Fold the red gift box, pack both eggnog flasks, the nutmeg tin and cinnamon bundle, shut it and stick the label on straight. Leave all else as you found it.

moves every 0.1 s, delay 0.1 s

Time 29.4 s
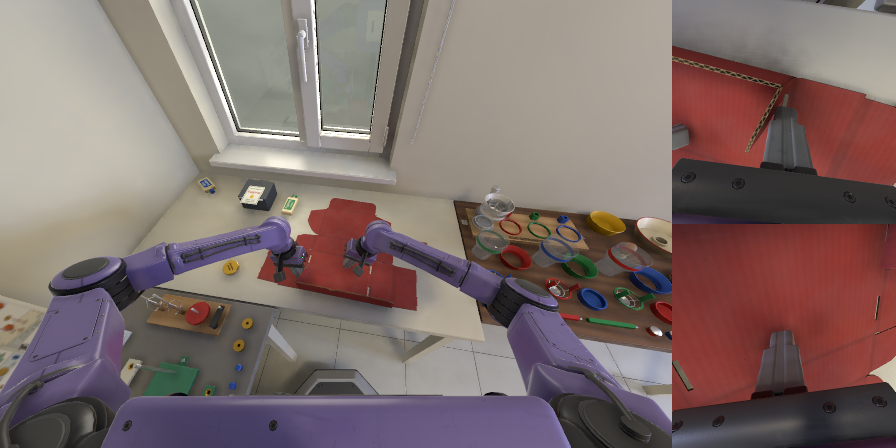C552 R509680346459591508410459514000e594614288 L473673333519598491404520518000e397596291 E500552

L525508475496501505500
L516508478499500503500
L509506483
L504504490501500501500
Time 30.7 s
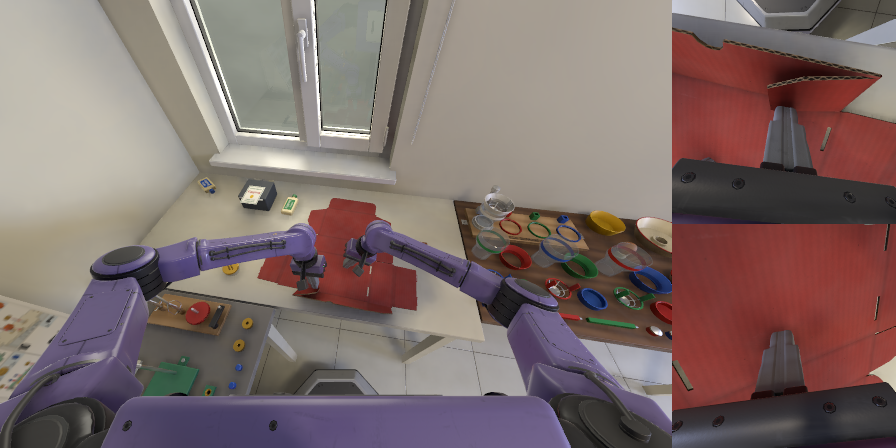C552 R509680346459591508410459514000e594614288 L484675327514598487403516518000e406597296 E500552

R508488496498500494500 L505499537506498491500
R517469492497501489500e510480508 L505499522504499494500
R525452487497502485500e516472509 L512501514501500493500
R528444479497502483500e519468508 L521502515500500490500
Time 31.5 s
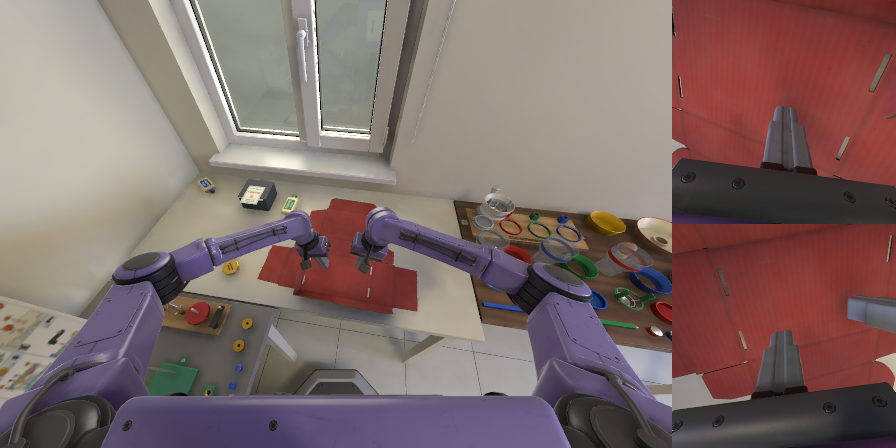C552 R520661336482598505403481518000e602602290 L493677344536593492408536517000e412603296 E500552

R515484436503500486500e514485496 L503516502
R508491434504500489500e509492496
R504498433505500491500e505498497
R503502436506500492500
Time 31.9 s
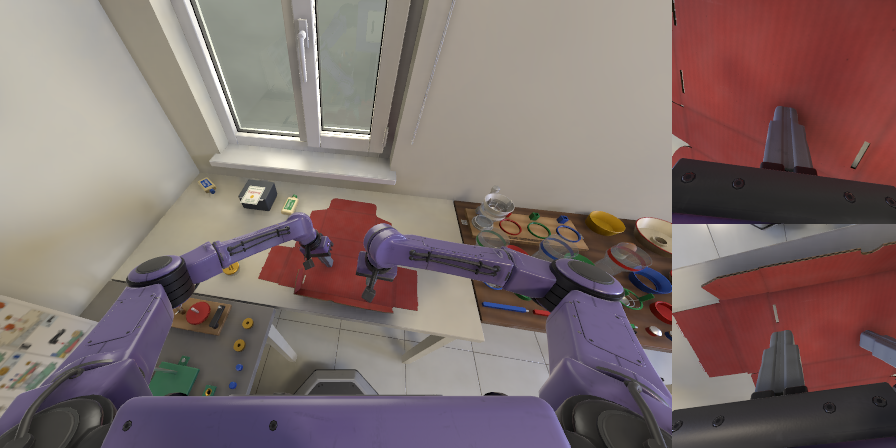C552 R525655316498600509402497518000e607597289 L496680347540591493411541518000e415606297 E500552

R505512443507500492500
R507525454507500492500e494514499
R511542474507500493500e495522493
R514554493506500493500e498527488
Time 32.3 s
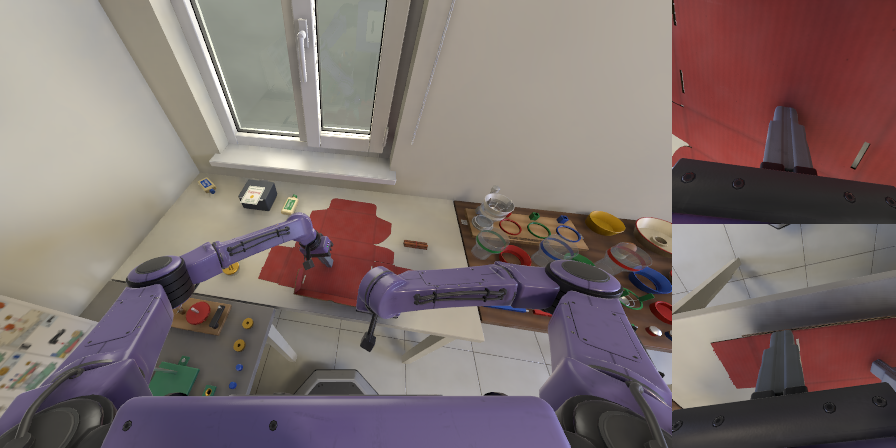C552 R527658297507598517402504518000e607598289 L496680347541591493411541518000e414606297 E500552

R522558513506500494500e504521484
R528554524505501495500e510513483
R527536527504501501500
R522516524504500506500
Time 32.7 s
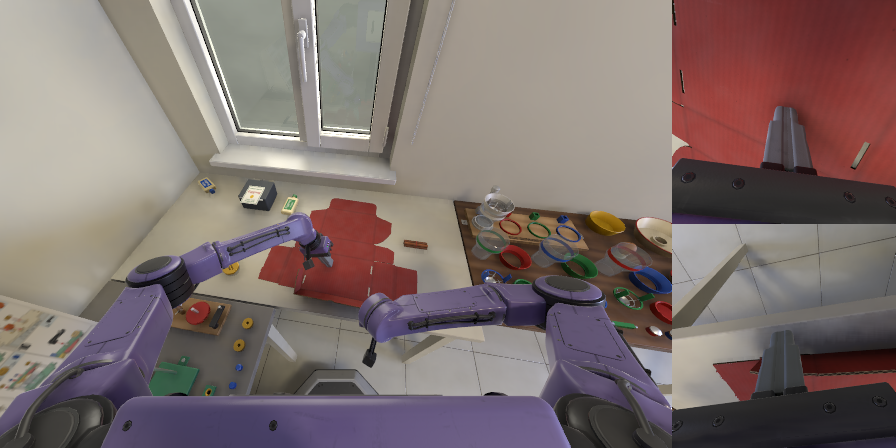C552 R533675297514596523402510519000e607605285 L496680347540591493411541518000e414606297 E500552

R516501521504498511500
R513494520503498513500
R509493521500498514500
R505492523497498513500
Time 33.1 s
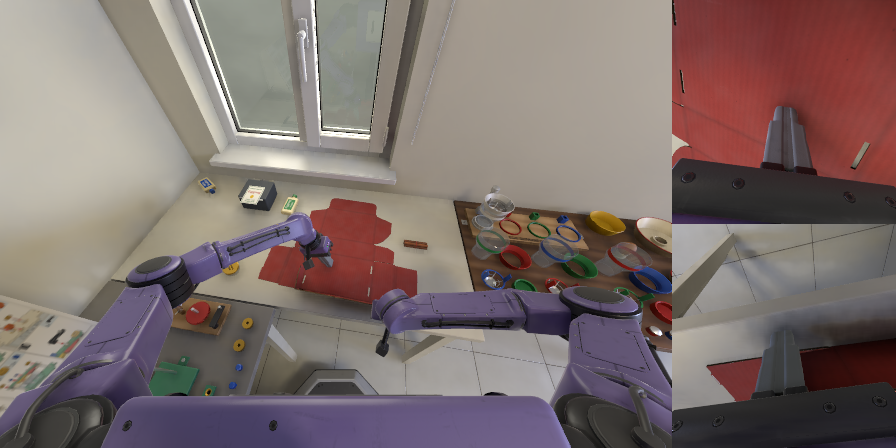C552 R539679304506596527402501518000e615602278 L496680347540591493411541518000e414606297 E500552

R502492525495498513500
R499491527493498513500
R491490532489498513500
R480489537484498512500e488497519
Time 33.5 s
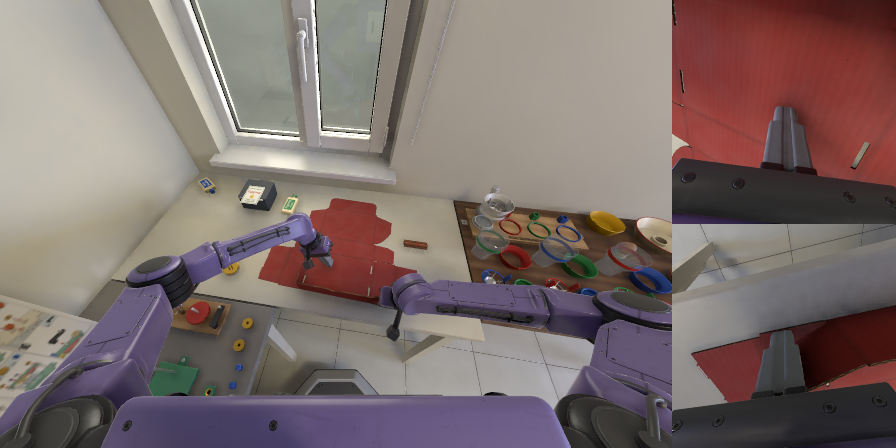C552 R540676311491597523402487516000e621596274 L496680347540591493411541518000e414606297 E500552

R467490535481498509500
R458493527479498506500
R454497514482498501500
R455502503485498498500
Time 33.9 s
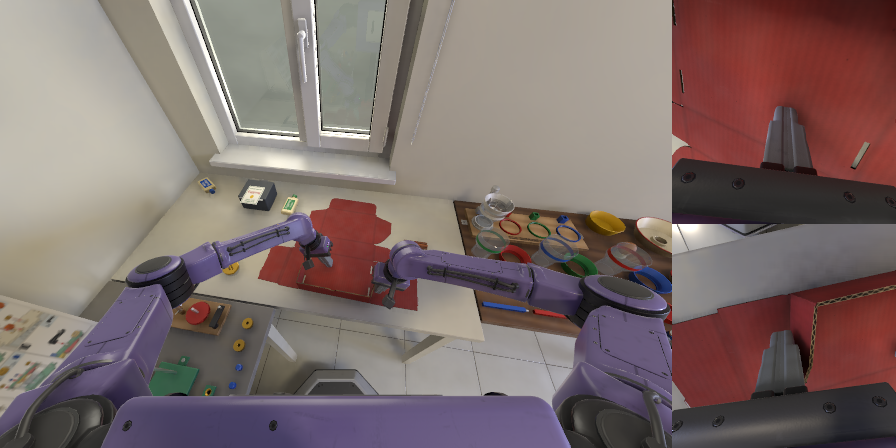C552 R532673322480598504404480518000e614596282 L496680347540591493410541517000e414606297 E500552

R460505493491499497500e464509526
R467508487495499497500
R477508485
R485507488500500498500
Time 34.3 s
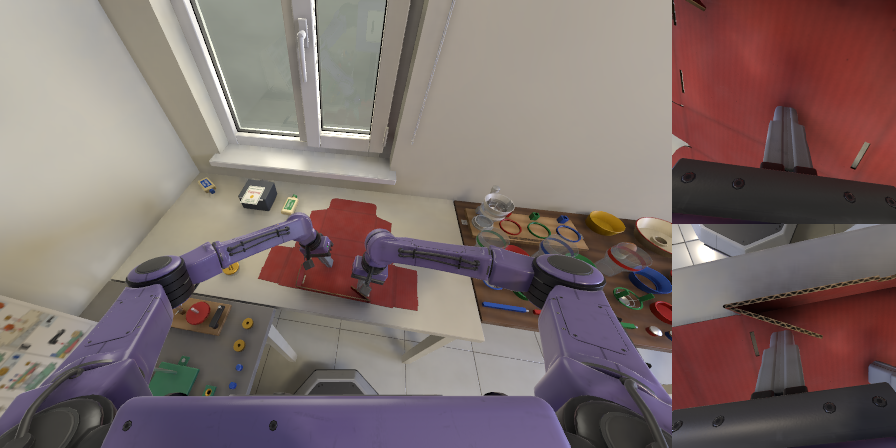C552 R519674321482598490403484518000e602598292 L496680347541591493411541517000e414606297 E500552

hold
R497502497
hold
hold
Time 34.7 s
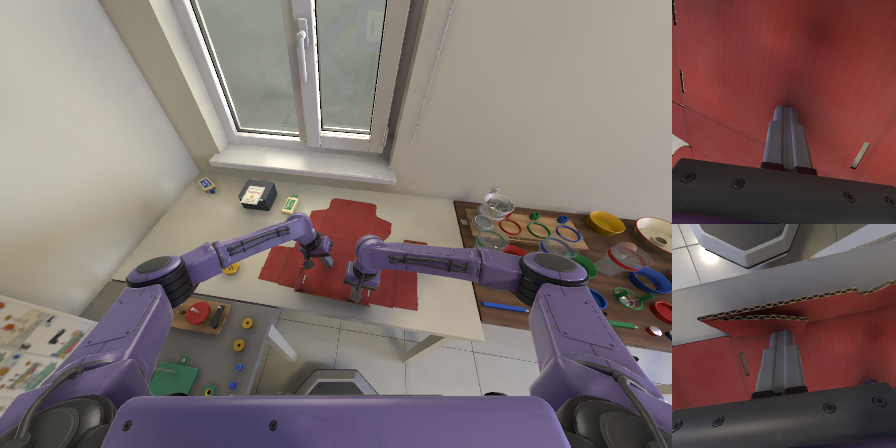C552 R515675318484598491403486518000e599599294 L496680347541591493411541517000e414606297 E500552

R500501501
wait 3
R500502502
hold
hold
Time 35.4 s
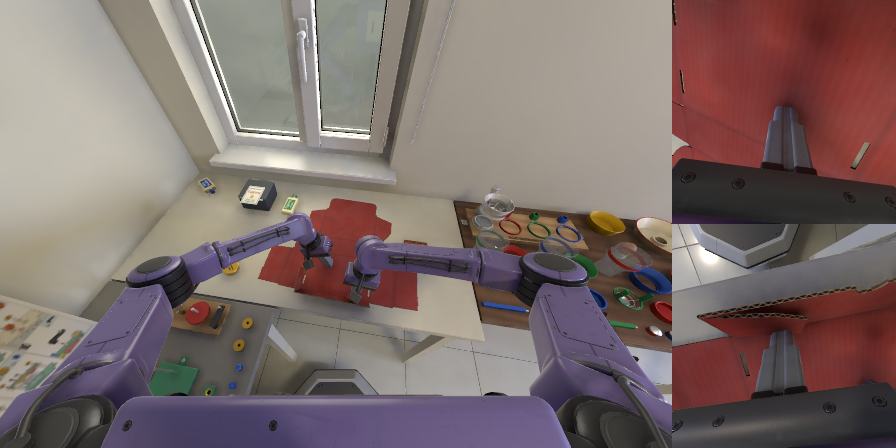C552 R515675317484598491403486518000e599599294 L496680347540591493411541517000e414606297 E500552

hold
R507499522505500502500
R514497543510501503500e509498495
R523494559512502503500e510496495
R528493561509502501540e507496497 L498506501499500502500
